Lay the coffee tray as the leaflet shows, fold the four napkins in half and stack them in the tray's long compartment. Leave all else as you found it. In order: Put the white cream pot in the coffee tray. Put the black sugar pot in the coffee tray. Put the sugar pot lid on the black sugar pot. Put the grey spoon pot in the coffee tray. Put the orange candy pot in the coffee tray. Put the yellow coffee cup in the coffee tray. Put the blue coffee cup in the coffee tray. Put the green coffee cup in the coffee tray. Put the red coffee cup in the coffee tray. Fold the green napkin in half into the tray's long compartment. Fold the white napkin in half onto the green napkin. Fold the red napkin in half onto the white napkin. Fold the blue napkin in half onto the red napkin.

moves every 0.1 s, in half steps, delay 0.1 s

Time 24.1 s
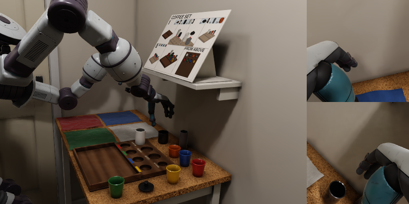C515 R514604562517598512571480568086t521505653i530611654m505611654e433482472 L463576663499600500429500429119t521513652i530370654m506370654e366604647

R507520523498510504500e520506532
R505518524498508504500
R504520520498506504500
R502518520498506504500
R502518516498506504500e513508521
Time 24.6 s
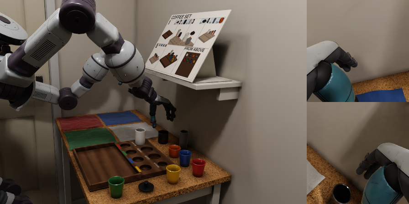C515 R516609568513599510576484563086t521505653i530611654m505611654e437483481 L463576663499600500429500429119t521513652i530370654m506370654e366604647

R500514516500506502500e512510513
R499514510500504502500e509508511
R499510510500502502500e507504511
R499508506498502502500e507504509
R501504506e505502505
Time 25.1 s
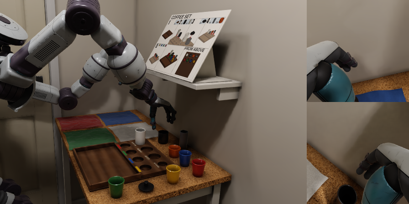C515 R515612571511599509579486560086t521505653i530611654m505611654e440484484 L463576663499600500429500429119t521513652i530370654m506370654e366604647

Re502500504
hold
hold
hold
R502508500
R502516502
